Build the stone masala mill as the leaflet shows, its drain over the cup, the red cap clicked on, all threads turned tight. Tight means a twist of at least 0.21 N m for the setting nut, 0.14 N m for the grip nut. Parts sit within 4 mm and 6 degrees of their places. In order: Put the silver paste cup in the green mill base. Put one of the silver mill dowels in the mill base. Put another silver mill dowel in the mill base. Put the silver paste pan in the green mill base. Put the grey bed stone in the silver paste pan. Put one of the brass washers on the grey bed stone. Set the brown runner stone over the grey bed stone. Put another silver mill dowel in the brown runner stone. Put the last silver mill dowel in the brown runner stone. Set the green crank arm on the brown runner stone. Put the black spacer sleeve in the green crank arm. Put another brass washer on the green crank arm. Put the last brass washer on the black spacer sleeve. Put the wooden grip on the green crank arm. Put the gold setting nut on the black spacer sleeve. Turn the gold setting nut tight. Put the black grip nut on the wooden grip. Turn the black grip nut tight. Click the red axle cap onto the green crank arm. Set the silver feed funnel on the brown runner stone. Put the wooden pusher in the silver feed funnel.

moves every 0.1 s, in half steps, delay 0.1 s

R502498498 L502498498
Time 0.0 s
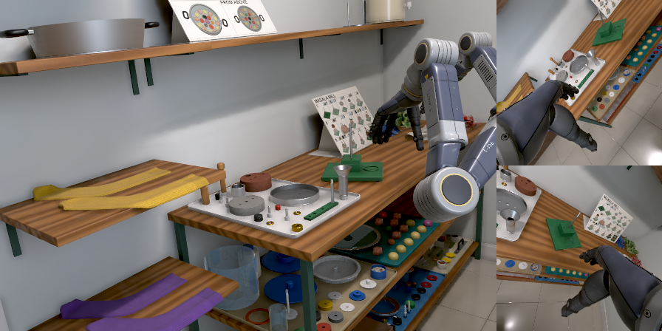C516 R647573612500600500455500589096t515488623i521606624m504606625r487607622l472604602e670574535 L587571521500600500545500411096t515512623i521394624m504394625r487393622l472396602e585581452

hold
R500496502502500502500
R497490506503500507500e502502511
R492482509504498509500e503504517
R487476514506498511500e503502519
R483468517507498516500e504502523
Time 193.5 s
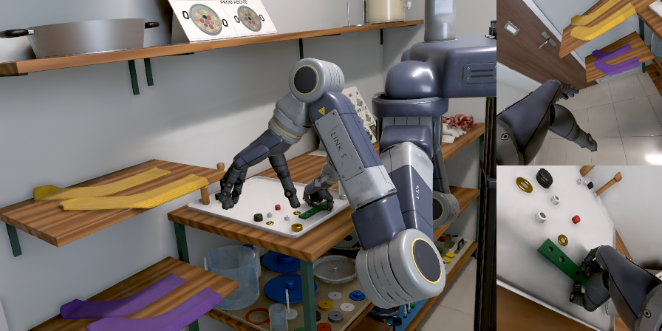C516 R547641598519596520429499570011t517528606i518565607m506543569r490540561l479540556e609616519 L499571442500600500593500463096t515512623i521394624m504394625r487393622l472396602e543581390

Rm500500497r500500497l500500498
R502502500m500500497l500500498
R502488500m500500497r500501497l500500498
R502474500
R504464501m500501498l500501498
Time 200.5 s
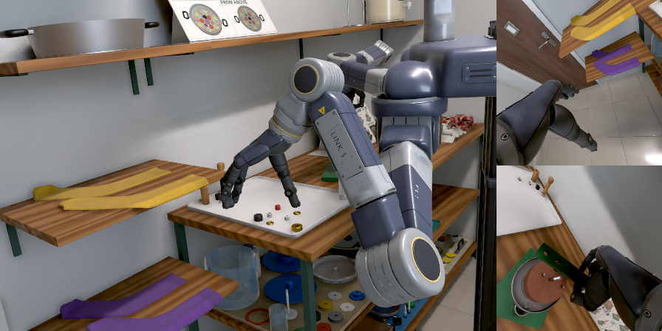C516 R595579691504599515404500529011t516528607i517565608m506545562r490543555l478542550e578533617 L499571442500600500593500463096t515512623i521394624m504394625r487393622l472396602e543582390

R508530536e541532522
R501530516
R497526504t502512494
R498520498
R499512496
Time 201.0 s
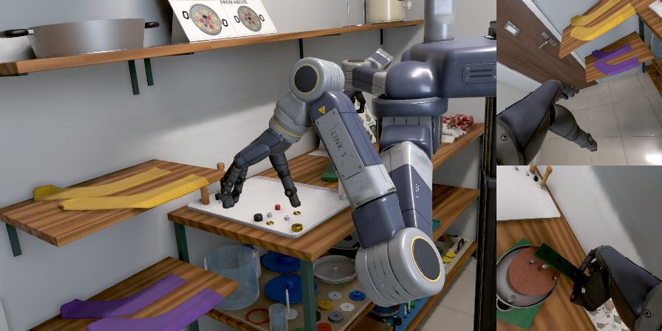C516 R596587697504599515404499528011t517528607i517565608m506545562r490543555l478542550e584539620 L499571442500600500593500463096t515512623i521394624m504394625r487393622l472396602e543582390

hold
hold
hold
hold
hold
R501494494
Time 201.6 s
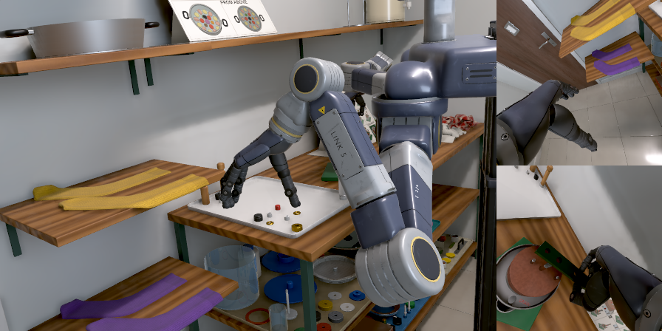C516 R596588697504599515404499528011t517528607i517565608m506545562r490543555l478542550e583540620 L499571442500600500593500463096t515512623i521394624m504394625r487393622l472396602e543582390

hold
R501494496
hold
hold
R503504496499504504500
R505510497497506506500
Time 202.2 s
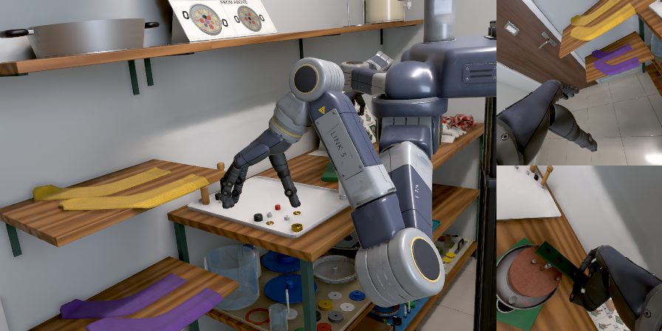C516 R596588696503599515404498529011t517528607i517565608m506545562r490543555l478542550e583540620 L499571442500600500593500463096t515512623i521394624m504394625r487393622l472396602e543582390

R505508497
R505500497500502500500
R503496496
hold
R500496498
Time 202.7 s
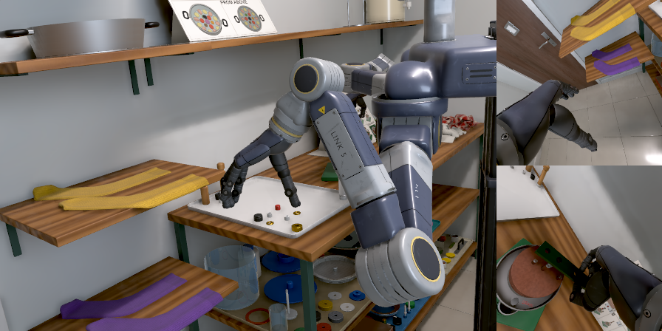C516 R597589696502599514405497531011t517528607i517565608m506545562r490543555l478542550e583541620 L499571442500600500593500463096t515512623i521394624m504394625r487393622l472396602e543582390

R500500498502500500500
R500504498
R500506498
R501504496
R501500496
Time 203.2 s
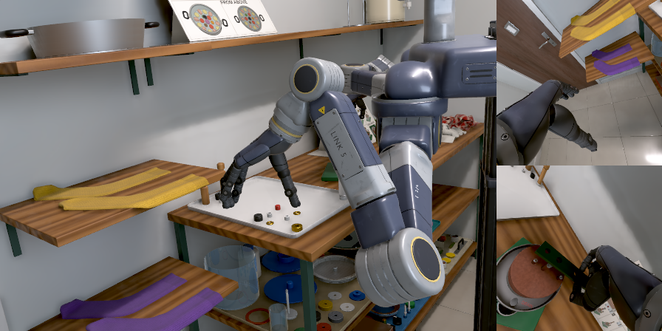C516 R596591696502599515405497531011t517528607i517565608m506545562r490543555l478542550e582542620 L499571442500600500593500463096t515512623i521394624m504394625r487393622l472396602e543582390

hold
hold
R502502498
R502506498
R503510496
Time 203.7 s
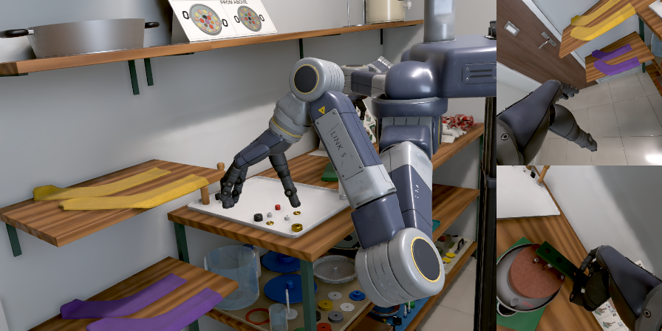C516 R596593696502599515405497531011t517528607i517565608m506545562r490543555l478542550e583542620 L499571442500600500593500463096t515512623i521394624m504394625r487393622l472396602e543582390

R501510496
hold
hold
hold
R502508498
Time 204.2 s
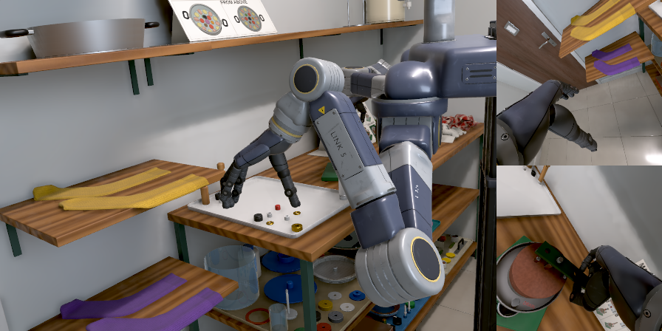C516 R596594696502599515405497531011t517528607i517565608m506545562r490543555l478542550e582543620 L499571442500600500593500463096t515512623i521394624m504394625r487393622l472396602e543582390

R502522498
R500528498
R500524498e496510497
R501514496e496504497
Re500496500
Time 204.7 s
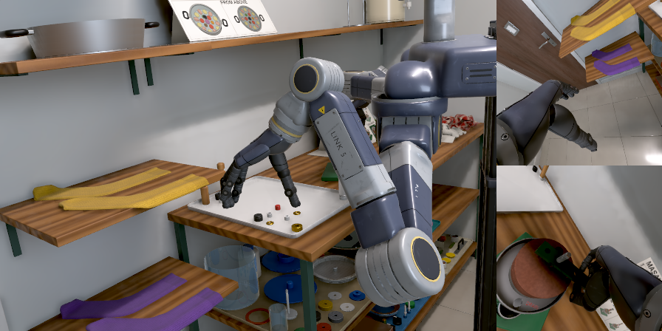C516 R596601696502599515405497531011t517528607i517565608m506545562r490543555l478542550e582546620 L499571442500600500593500463096t515512623i521394624m504394625r487393622l472396602e543581390

hold
hold
hold
hold
R500500498500496498500
R498504500498494498500
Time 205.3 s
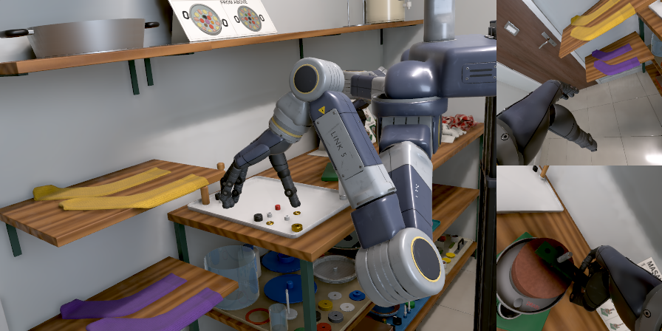C516 R596602696502599515404498529011t517528607i517565608m506545562r490543555l478542550e583546621 L499571442500600500593500463096t515512623i521394624m504394625r487393622l472396602e543582390

R500506498
R500506498500498500500
hold
hold
R503496496
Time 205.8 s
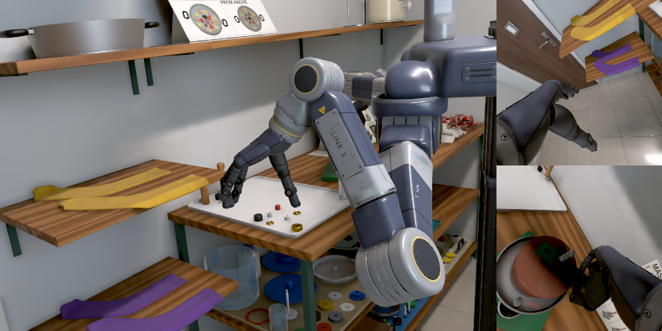C516 R596603697503599514404498528011t517528607i517565608m506545562r490543555l478542550e583547621 L499571442500600500593500463096t515512623i521394624m504394625r487393622l472396602e543582390

hold
hold
hold
R500502498
R500510498
R501512496
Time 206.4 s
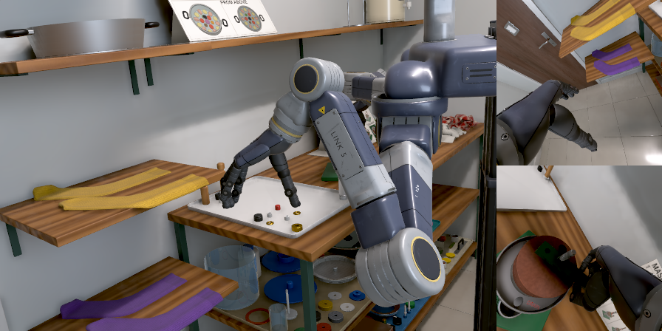C516 R596605697503599514404499528011t517528607i517565608m506545562r490543555l478542550e584548621 L499571442500600500593500463096t515512623i521394624m504394625r487393622l472396602e543582390

R501508496
R500502498t500512495i503488493
hold
hold
hold
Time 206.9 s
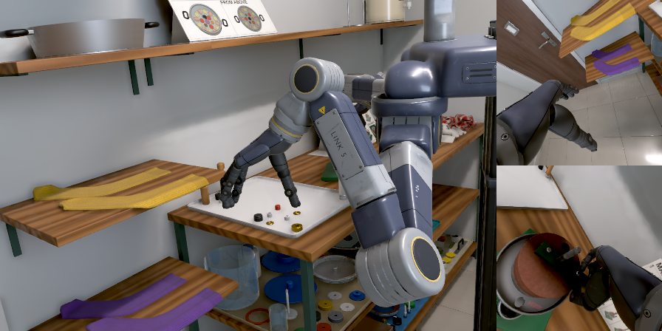C516 R596606697503599514404498528011t517528607i519565608m506545562r490543555l478542550e584549621 L499571442500600500593500463096t515512623i521394624m504394625r487393622l472396602e543582390

hold
Re500518500
Re500540498
Re503548496
Re507544497
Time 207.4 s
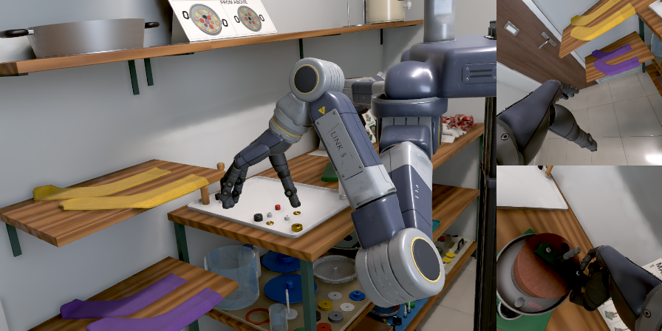C516 R596606697503599514404499528011t518528607i519565608m506545562r490543555l478542550e584556620 L499571442500600500593500463096t515512623i521394624m504394625r487393622l472396602e543581390

Re511546496
Re513546494
Re517542495
Re521540496
Re523536496
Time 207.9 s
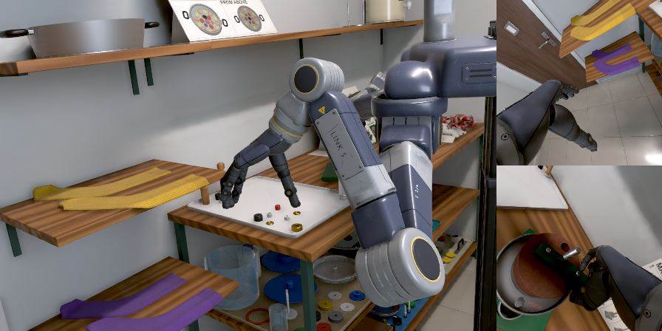C516 R596606697503599514404499528011t518528607i519565608m506545562r490543555l478542550e588568619 L499571442500600500593500463096t515512623i521394624m504394625r487393622l472396602e543582390

Re525536494
Re527532495
Re531530496
Re534530494
Re534526494
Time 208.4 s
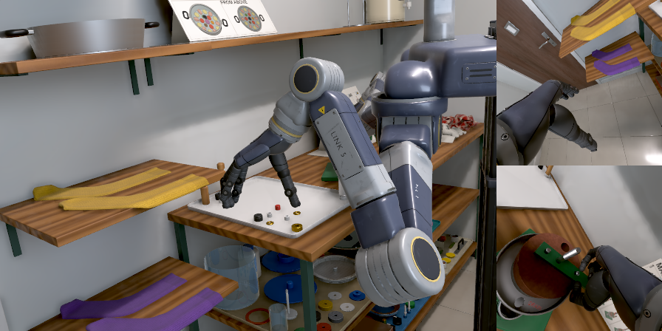C516 R596606697503599514404499528011t518528607i519565608m506545562r490543555l478542550e596577618 L499571442500600500593500463096t515512623i521394624m504394625r487393622l472396602e543582390

Re536522494
Re538520495
Re540518495
Re542516491
Re540512493
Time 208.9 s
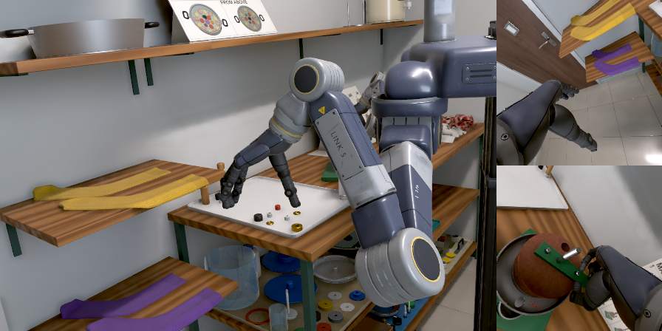C516 R596606697503599514404499528011t517528607i519565608m506545562r490543555l478542550e606582616 L499571442500600500593500463096t515512623i521394624m504394625r487393622l472396602e543581390

Re540508495
Re542506493
Re542502493
Re542498493
Re542496493
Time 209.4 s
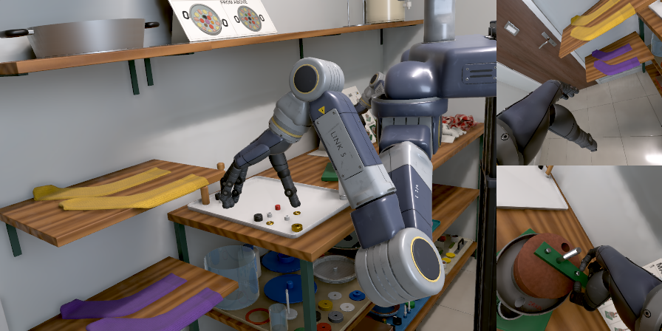C516 R596606697503599514404499528011t517528607i519565608m506545562r490543555l478542550e618583615 L499571442500600500593500463096t515512623i521394624m504394625r487393622l472396602e543581390

Re542494493
Re542490495
R503498496t501508497i501492496e535490496
Rt500502499i500498499e521494498
Rt500499500i500501500
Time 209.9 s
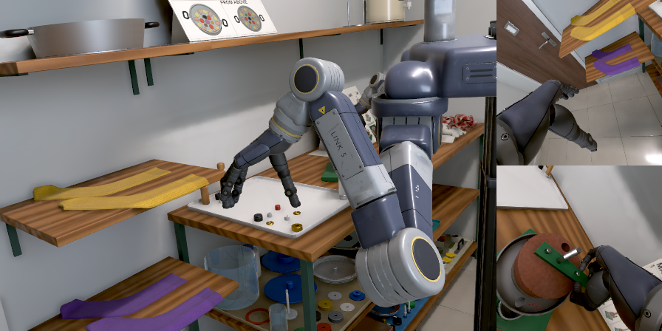C516 R596606697503599514404499528011t517528607i519565608m506545562r490543555l478542550e627581614 L499571442500600500593500463096t515512623i521394624m504394625r487393622l472396602e543582390

R502498498t500497501i500502500
Rt500496501i500503500
Rt499494500i499505500m500500501r500499501l500500501
Ri499505500m500499506r500498504l500498503
Rt500497499i499503500m500500507r501497505l501497504
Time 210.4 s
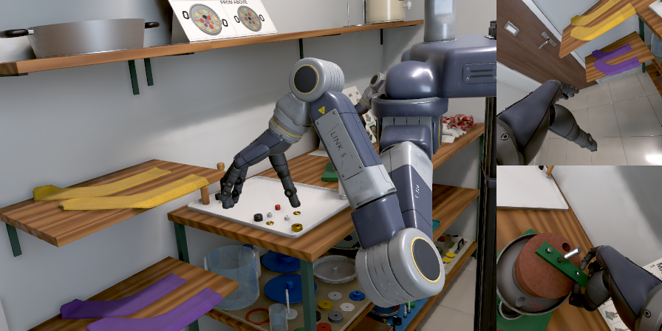C516 R596607696503599514404498528020t517523607i518570608m506545563r490542556l478542551e627581614 L499571442500600500593500463096t515512623i521394624m504394625r487393622l472396602e543582390

R500492498m500500506r500499506l500499504
R500474498m500500506l501500503
R501452496500502502500i499500500m500499505r500500502
R502434490499504504500r500500502l500500502
R501422484497506508500r500500502l500500502
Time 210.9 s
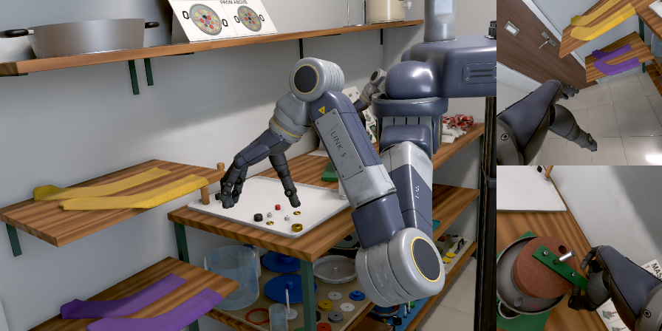C516 R596600696502599514404498529022t517521607i517572608m506544573r490540563l479540556e628578615 L499571442500600500593500463096t515512623i521394624m504394625r487393622l472396602e543582390

R498414475494508509500r500500502
R498410469494510511500r500500502l500500502
R498410469496510513500
R498412467496510513500l501500501e511478504
R498414467496508513500e513474504
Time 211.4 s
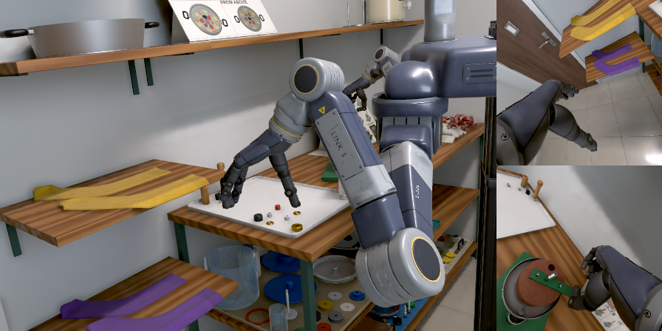C516 R594573688491599510408488538022t517521607i517572608m506543574r490540566l478540559e630572617 L499571442500600500593500463096t515512623i521394624m504394625r487393622l472396602e543581390

R498426469496508511500e516476503
R499448473496508509500l500499500
R500468480497506508500
R500484490
hold
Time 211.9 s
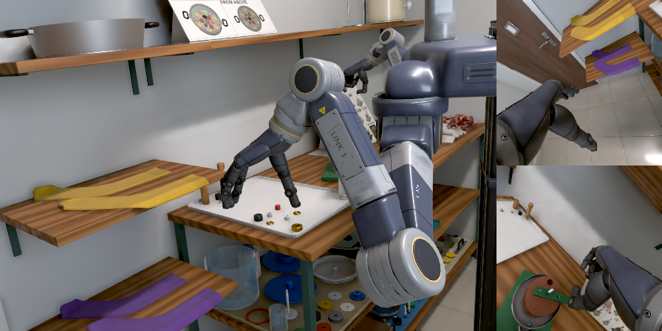C516 R593561682484598508412482544022t517521607i517572608m506543574r490540566l479539559e632569617 L499571442500600500593500463096t515512623i521394624m504394625r487393622l472396602e543582390

hold
hold
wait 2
R504500499
hold
hold
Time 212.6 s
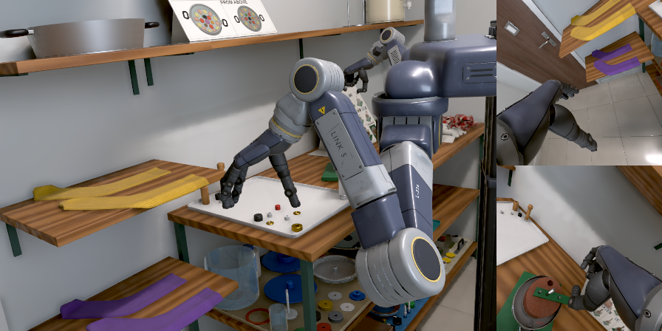C516 R594561682484598508412482544022t517521607i517572608m506543574r490540566l479539559e632569617 L499571442500600500593500463096t515512623i521394624m504394625r487393622l472396602e543581390

hold
R501498496
R495496495
R483492495498502498500
R465486492497506493500e493488507
R448480486498508491500e490484508
R430478481498510491500e484484509
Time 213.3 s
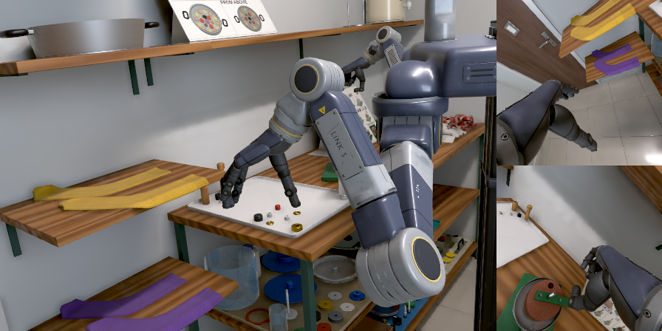C516 R588559681488599507413486547022t517521607i517572608m506543574r490540566l479539559e630567618 L499571442500600500593500463096t515512623i521394624m504394625r487393622l472396602e543582390

R415474474498514491500e475478514
R403474464500516490500e473476513
R393476454502516490500e469472515
R382478444503518492500e465470514
R378482433505518497500e463464514
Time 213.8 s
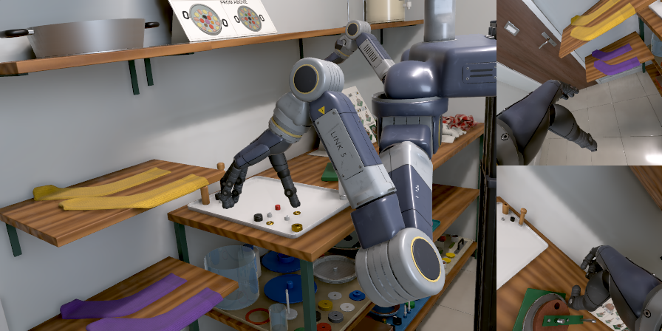C516 R562553672498600507419494558022t517521607i517572608m506543574r490540566l479539559e622560622 L499571442500600500593500463096t515512623i521394624m504394625r487393622l472396602e543582390

R376490422508516499500e461466511
R380498411510514502500e455462510
R386504402509514506500e454466508
R395512397508510510500e454462506
R407520396506508511500e457464504
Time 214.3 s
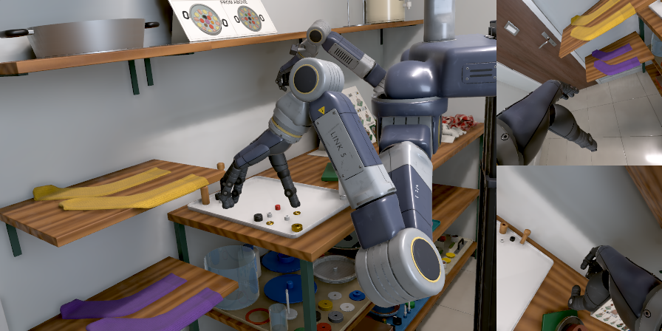C516 R528553649499599516428488569022t517521607i517572608m506543574r490540566l479539559e611550625 L499571442500600500593500463096t515512623i521394624m504394625r487393622l472396602e543582390

R422524394504506513500e459466501
R435528399503502515500e462464497
R450532405502502513500e466474498
R463528416500500512500e466478496
R473526428498500510500e476478498
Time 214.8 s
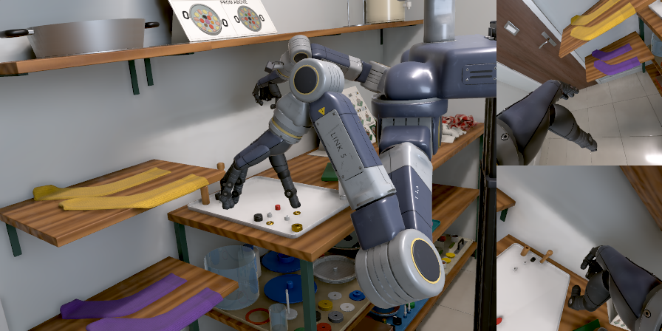C516 R509560622488597520433477570022t517521607i517572608m506543574r490540566l479539559e600541624 L499571442500600500593500463096t515512623i521394624m504394625r487393622l472396602e543581390

R482524442499500508500e478480496
R489518457499498506500e486488497
R495512473499498504500e492492499
R500506488
hold
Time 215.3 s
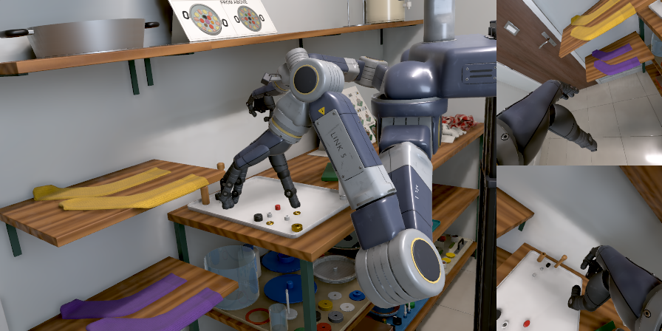C516 R504566609482597519434474570022t517521607i517572608m506543574r490540566l479539559e596537623 L499571442500600500593500463096t515512623i521394624m504394625r487393622l472396602e543581390

hold
R502498500
hold
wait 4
Re498510502
Re491530502
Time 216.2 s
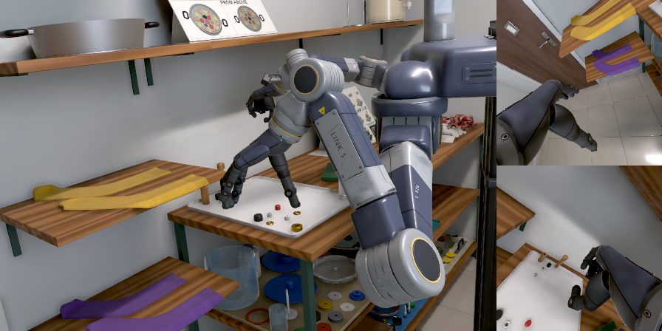C516 R504566609482597519433474570022t517521607i517572608m506543574r490540566l479539559e596538623 L499571442500600500593500463096t515512623i521394624m504394625r487393622l472396602e543582390

Re486540501
Re486534499
hold
hold
hold
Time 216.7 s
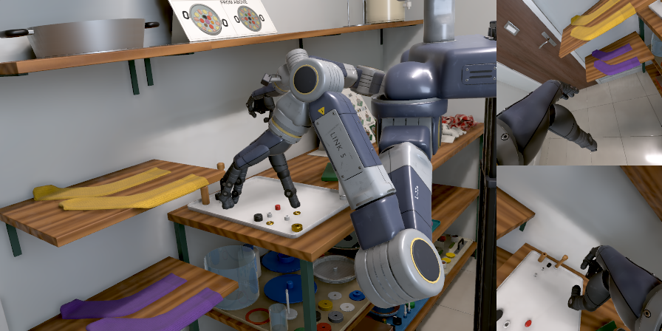C516 R504566609483597519434474570022t517521607i517572608m506543574r490540566l479539559e594545623 L499571442501600500593500463096t515512623i521394624m504394625r487393622l472396602e543582390

B500502505
B501506519
B502512535
R499498494500500500500 B503515544
B503513540
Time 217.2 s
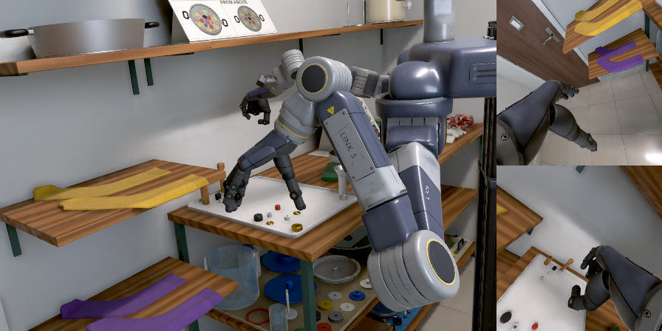C516 R494566599481597517429474565022t517521607i517572608m506543574r490540566l479539559e580545618 L502571432500600500595500470096t515512623i521394624m504394625r487393622l472396602e550581381

B502508524
hold
hold
hold
hold
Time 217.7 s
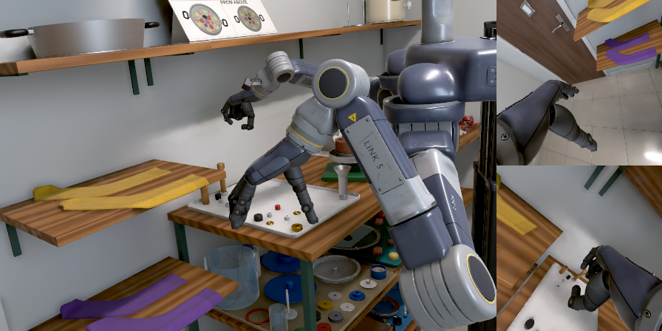C516 R487566590480597516425474561022t517521607i517572608m506543574r490540566l479539559e574545615 L504571423500600500597500475096t515512623i521394624m504394625r487393622l472396602e554581377

hold
hold
hold
hold
hold
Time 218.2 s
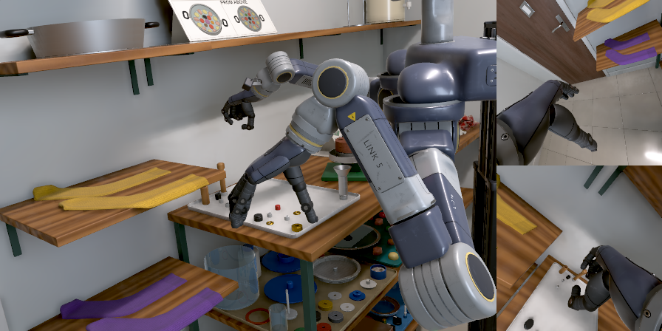C516 R486566589480597516425474561022t517521607i517572608m506543574r490540566l479539559e574545615 L503571422501600500597500476096t515512623i521394624m504394625r487393622l472396602e554582377

hold
Rt500500501i500502502
Rt501495508i499508510
Rt501484516i498520516
Rt499474515i499525512
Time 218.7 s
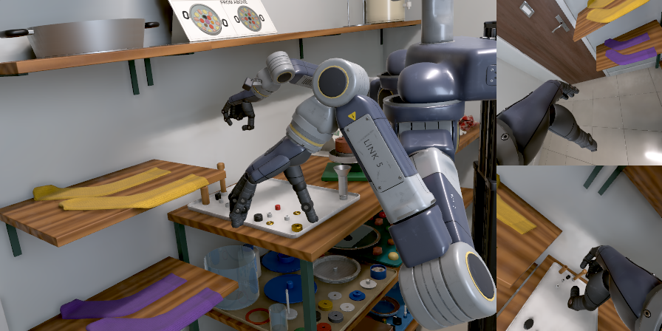C516 R486566589480597516425474561034t518514616i515583620m506543574r490540566l479539559e574545615 L503571422500600500597500476096t515512623i521394624m504394625r487393622l472396602e554582377

Rt500474507i500519505
Rt499485501
Rt498494499i500505499
Rt498498499
hold
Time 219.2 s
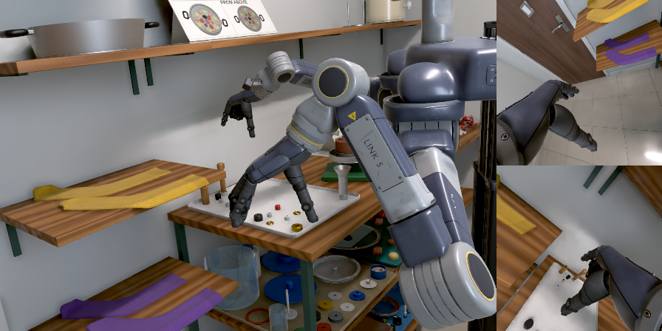C516 R486566589480597516425474561070t516489623i515605624m506543574r490540566l479539559e574545615 L503571422500600500597500476096t515512623i521394624m504394625r487393622l472396602e554582377

R499502506498506502500t499509501i500491501
R495506515493514503500t500516501i500489501
R489518528487524504500t500515501i500487501
R482534541484534507500t500512500i500487500
R478548555482542511500t500513500i500487500
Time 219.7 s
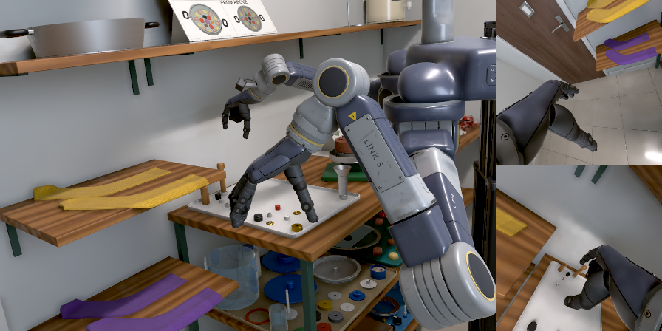C516 R483572596479597511441479578042t515508624i515586625m506543574r490540566l479539559e572549615 L503571422500600500597500476096t515512623i521394624m504394625r487393622l472396602e554582377

R476562565481548513500t500514500i500489500e487538494
R473570570483550517500t500512500i500488500e487542492
R471574570484550519500t500509500i500488500e488550490
R471578570484550519500t500500499i500497500e482552485
R471580570488552522500t500508498i501491498m500500498r500500498l500501499e475552479
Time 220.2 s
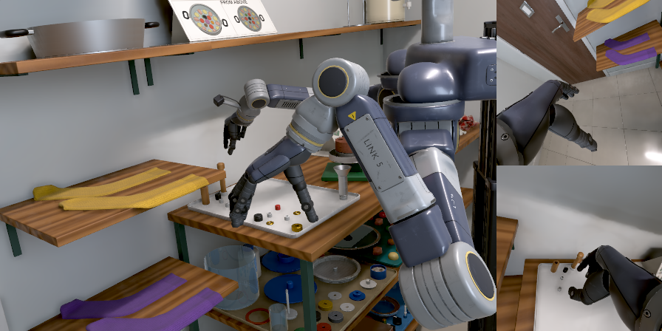C516 R474592616467594507487488598021t515521624i515572625m506543574r490540566l479539559e568561612 L503571422500600500597500476096t515512623i521394624m504394625r487393622l472396602e554582377

R471580570492552523500t500501500i500499500m500500501r500499500l501500500e474546477
R471580568492550523500t501507499i501492498m500500499r500500499l500500499e469544472
R472580566495550526500t500499501i500501501m500500501r500500501l500500501e463540467
R472582564497550526500t500504499i500495499r500501500l500501500e456534461
R475576557500546522500t499497501i499504501r500500501l500500501
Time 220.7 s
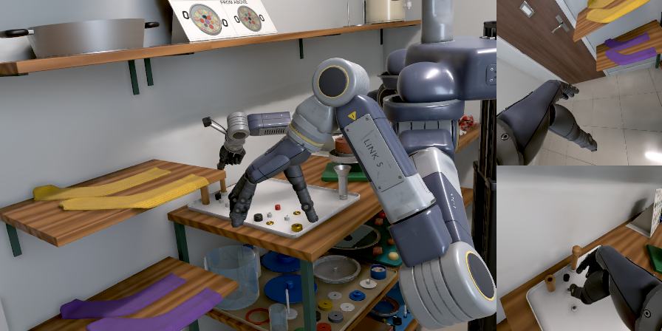C516 R465615635453586521536497593012t515527623i516565624m507543574r490540566l479540559e559573604 L503571422500600500597500476096t515512623i521394624m504394625r487393622l472396602e554582377

R479564547500540520500t500499501i500502501
R484550534501530514500t500498501i500503501
R490536523502518509500
R496522513
R499508504502502502500
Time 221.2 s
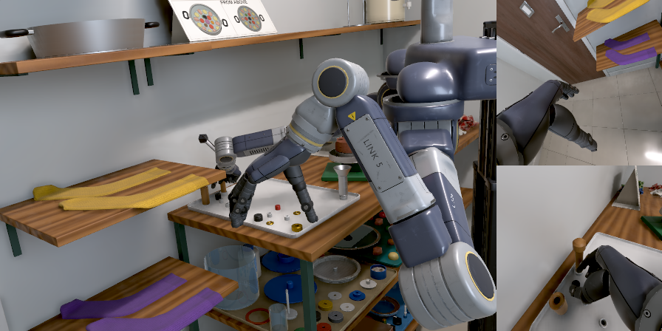C516 R461626643451581531553500585016t515525625i516569626m507543574r490540566l478539560e549576595 L503571422500600500597500476096t515512623i521394624m504394625r487393622l472396602e554582377

hold
hold
R502498500
R502506500
R502520500
R502530498
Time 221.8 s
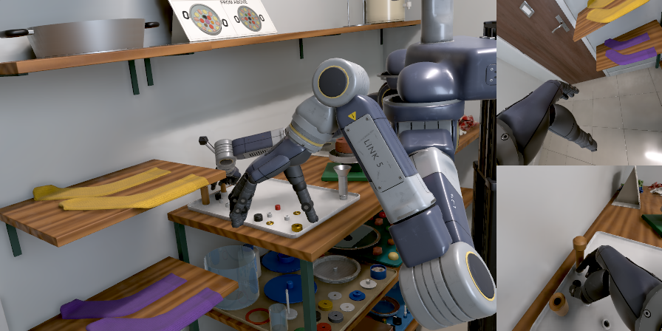C516 R461629642451581532553500585016t515525625i516569626m507543574r490540566l478539560e549577594 L503571422500600500597500476096t515512623i521394624m504394625r487393622l472396602e554582377

R502530500
R502528500
R502526498
R502518498
R504506501
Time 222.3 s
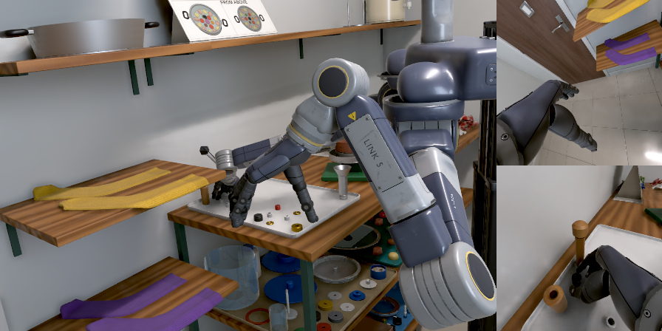C516 R461636642451581532553500585016t515525625i516569626m507543574r490540566l478539560e547580591 L503571422500600500597500476096t515512623i521394624m504394625r487393622l472396602e554582377

hold
R502498500
Rt500506500i500495500
hold
Rt500506500i500495500
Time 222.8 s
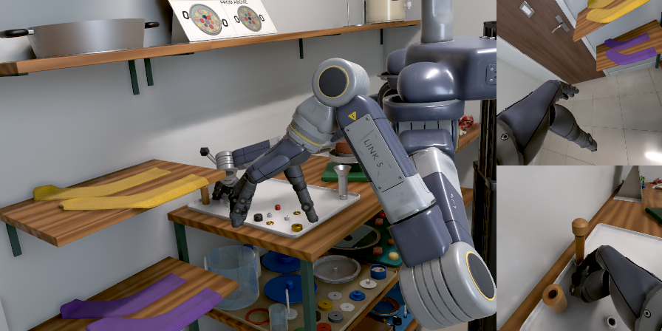C516 R461636642450581532553500585010t515529625i516565626m507543574r490540566l478539560e547580591 L503571422500600500597500476096t515512623i521394624m504394625r487393622l472396602e554582377

Rt500505500i500494500
Rt500502499i500497499
Rt501506498i501493498m500500498r500500498l501500498
Rt501509497i501491497m500500497r500500497
Ri501492498m500500497r500500497l501500497
